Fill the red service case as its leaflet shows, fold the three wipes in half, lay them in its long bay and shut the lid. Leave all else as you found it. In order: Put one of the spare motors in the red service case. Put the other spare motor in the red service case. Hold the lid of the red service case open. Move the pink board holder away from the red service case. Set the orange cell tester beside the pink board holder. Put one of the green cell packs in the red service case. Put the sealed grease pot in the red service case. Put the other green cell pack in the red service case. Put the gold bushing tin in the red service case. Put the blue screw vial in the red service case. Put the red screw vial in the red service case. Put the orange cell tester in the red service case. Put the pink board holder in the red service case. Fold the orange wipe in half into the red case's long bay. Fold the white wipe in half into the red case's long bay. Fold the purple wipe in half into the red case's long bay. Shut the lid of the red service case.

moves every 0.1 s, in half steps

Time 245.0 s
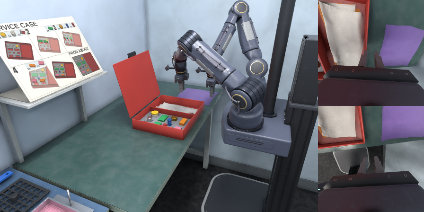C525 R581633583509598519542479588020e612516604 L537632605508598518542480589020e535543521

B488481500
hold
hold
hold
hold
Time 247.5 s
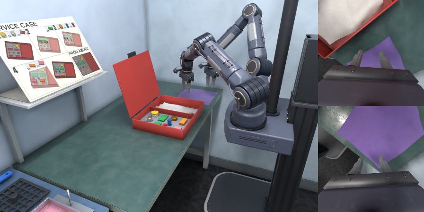C525 R587638639498600507457493590050e638520619 L542638618497600507456493590050e556549542

R491504564501466493500 L518504514496468497500
R489506565501466493500e495534540 L520506515496468497500
R487508562501468493500 L520510515496468497500
R487512555501468493500 L523514511496468497500
R484516550501466493500 L522516509496466497500
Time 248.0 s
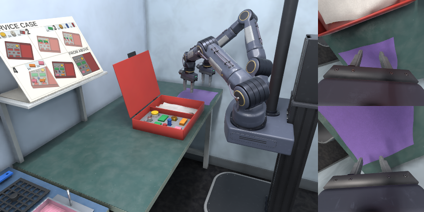C525 R584641656503600507431497573050e636529629 L548641622498600502431497573050e561554548

R482520546502466495500 L524518508499466498500
R481524544504468494500 L524522508499468498500
R481528538505470496500 L523528507499470498500e508528516
R480532532505472496500 L523534507499472498500
R485536520503480496500 L517538503499478498500
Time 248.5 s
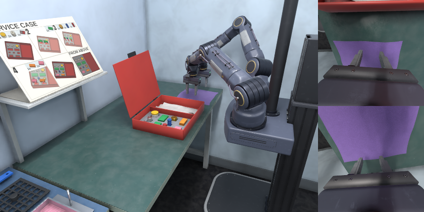C525 R578649667506599510414500551050e630538637 L554649625500600500414499551050e565560552

R488540512501484497500 L513542500499486498500
R494536505500490500500 L506536499500492500500
R496528502501494502500 L505528497500494500500
R499514498 L505514496
hold
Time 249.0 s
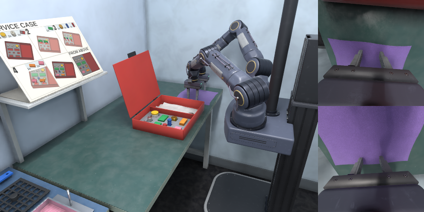C525 R577657668505599511411500545050e627545640 L555657625500600500411500545050e566565554

hold
R501498497
L499500498
R502504499 L501506497
R502510499 L501512497
R502514499 L501514497
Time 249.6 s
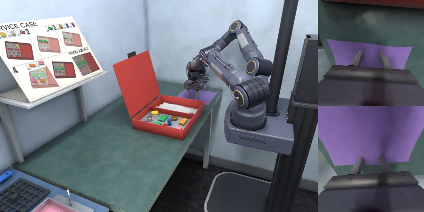C525 R577658668505599511411500545050e627545641 L555658625500600500411500545050e566566554

R502512499 L499514498
R502508499 L501510497
L501510497
hold
L501508497
R502504499
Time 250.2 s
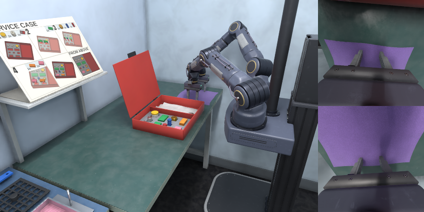C525 R577659668505599511411500545050e626546641 L555659625500600500411500545050e566567555

R502504499500500500495 L501506497500500500494
R502502499
L501504497
hold
hold
hold
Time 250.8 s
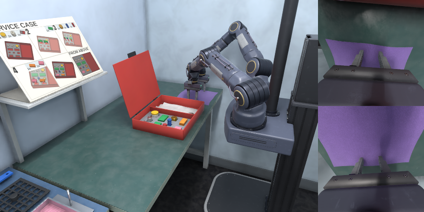C525 R577659668505599510411500545045e626546641 L555659625500600500411500545044e566567555

R502502499502500499494 L503506496500500500495
hold
R501502497500500500494 L503506496500500500493
hold
R501502497500500500494 L501506497500500500494
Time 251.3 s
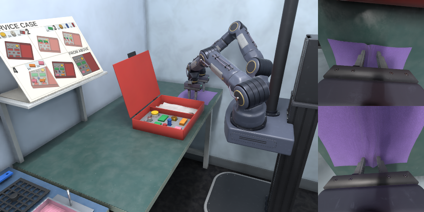C525 R577659669505599511411500545034e626546641 L555659625500600500411500545034e566567555

hold
R502504499500500500494 L500506496500500500494
hold
R504502498500500500493 L502506495500500500494
hold
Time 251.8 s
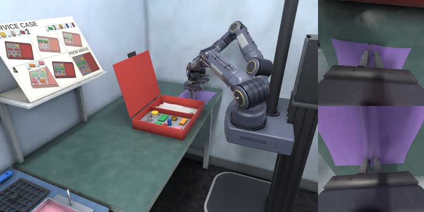C525 R577659669505599511411500545016e626546641 L555659625500600500411500545017e566567555

R502504499502500499495 L500506496500500500494
hold
R501502497500500500496 L500506496500500500496
hold
hold
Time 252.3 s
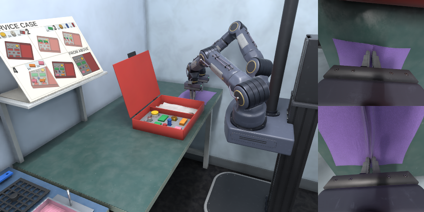C525 R577659669505599511411499545007e626546641 L555659625500600500411500545007e566567554

R504504498
hold
hold
hold
hold
hold
hold
R503502496
hold
R504504498
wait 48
R503502496501502497497 L500506496500502500497
hold
R504502498500500500500
hold
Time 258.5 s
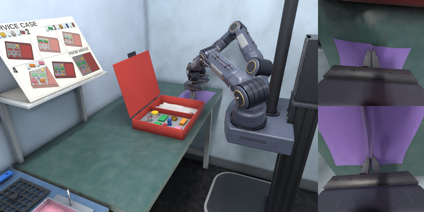C525 R577659669505599511411499545004e626546641 L556659625500600500411500546002e566566554

hold
R503504496
L496504497500500500497
R503504496499500498497
hold
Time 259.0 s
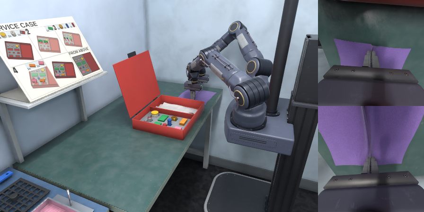C525 R577659669505599511411500545002e626546641 L555659625501600500411501546002e566567554

L498506496501500502504
hold
hold
R505492496500498500504 L498492496498498501500
R505480496 L498478496498496501500
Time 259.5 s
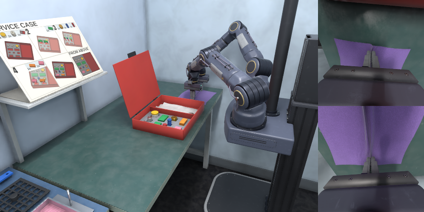C525 R577658668505599511410500544002e626546641 L555659625500600500411500545002e566566554

R503464496 L499460498
R500452496 L500450496
R500444496 L500444496
R500442496 L499442498
R502440495500502500500 L499440498
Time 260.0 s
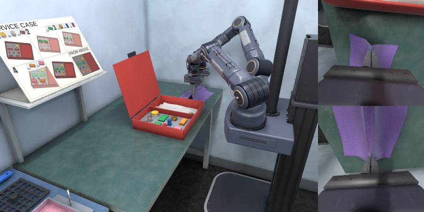C525 R577645668505599511410500544002e630539637 L555645625500600500410500544002e567559552

R499438494 L498440496500502500500
R498438492500502500500 L497440495500504500500
R500440491500504500500 L497442493500504500500
R499442489500506500500 L494440492500504500500
R500442487500506500500 L491442491500506500500
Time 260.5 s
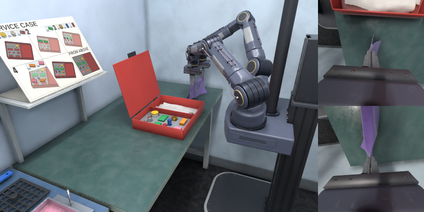C525 R577630666506599511412500548002e633531631 L553630624500600500412500547002e567552549

R499444485500506500500 L491442491500506500500
R499444485500506500500 L491444491500506500500
R499448485500506500500 L491450491500506500500
R500454487500506500500 L491454491500506500500
R499462489 L494462492
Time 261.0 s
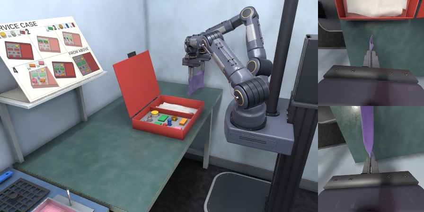C525 R577617663506599510415500552002e636525624 L551617622500600500414500552002e567547546

R500474491500502500500 L497474493500502500500
R500486496 L498486496500502500500
R501494497
hold
hold
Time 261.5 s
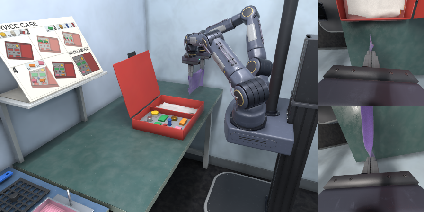C525 R576614662506599510415500553002e636523623 L550614622500600500415500553002e567546545

hold
hold
hold
hold
hold
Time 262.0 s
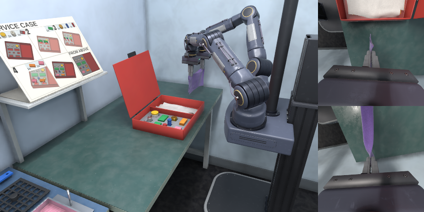C525 R577614662506599510415500553002e636523623 L550614622500600500415500553002e567546545

hold
hold
hold
hold
hold
R501496484498510501500 L491496491500510500500
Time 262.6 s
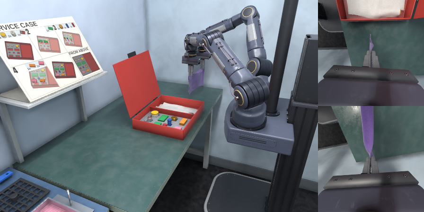C525 R577614662506599510415500553002e636523623 L550614622500600500415500553002e567546545

R501494471499518503500 L481492484501518502500
R500492458499524503500 L472490478503524501500
R499490447498526505500 L466490474503528501500
R497490437496530506500 L460490472504530503500
R497488433498534505500 L458490472502532504500
